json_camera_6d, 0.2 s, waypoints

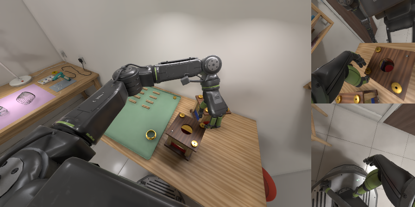R 268 848 555, -37 13 92, 52 85 9, 96, tips 15 -12 123, 21 106 124, 4 106 125, -13 107 122, -28 104 102. L 211 73 448, 0 67 74, -33 -70 63, 34, tips 15 -22 124, 23 -72 125, 7 -72 125, -10 -40 66, -21 -39 59. Base. Head 19 48. Camera 1425, 0 -67 -74
{"right": {"position": [0.268, 0.848, 0.555], "rotation": [0.771, -0.508, 0.384, 0.516, 0.852, 0.091], "gripper": 0.096, "thumb": [0.015, -0.012, 0.123], "index": [0.021, 0.106, 0.124], "middle": [0.004, 0.106, 0.125], "ring": [-0.013, 0.107, 0.122], "little": [-0.028, 0.104, 0.102]}, "left": {"position": [0.211, 0.073, 0.448], "rotation": [-0.944, 0.244, -0.223, -0.331, -0.698, 0.635], "gripper": 0.034, "thumb": [0.015, -0.022, 0.124], "index": [0.023, -0.072, 0.125], "middle": [0.007, -0.072, 0.125], "ring": [-0.010, -0.040, 0.066], "little": [-0.021, -0.039, 0.059]}, "base": [0.000, 0.000, 0.000], "head": [0.329, 0.837]}

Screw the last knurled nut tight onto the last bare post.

{"right": {"position": [0.268, 0.848, 0.555], "rotation": [0.771, -0.509, 0.383, 0.517, 0.851, 0.090], "gripper": 0.096, "thumb": [0.015, -0.012, 0.123], "index": [0.021, 0.106, 0.124], "middle": [0.004, 0.106, 0.125], "ring": [-0.013, 0.107, 0.122], "little": [-0.028, 0.104, 0.102]}, "left": {"position": [0.211, 0.054, 0.453], "rotation": [-0.880, 0.350, -0.320, -0.474, -0.652, 0.592], "gripper": 0.036, "thumb": [0.015, -0.021, 0.124], "index": [0.023, -0.073, 0.126], "middle": [0.007, -0.072, 0.125], "ring": [-0.010, -0.040, 0.065], "little": [-0.021, -0.039, 0.060]}, "base": [0.000, 0.000, 0.000], "head": [0.328, 0.837]}
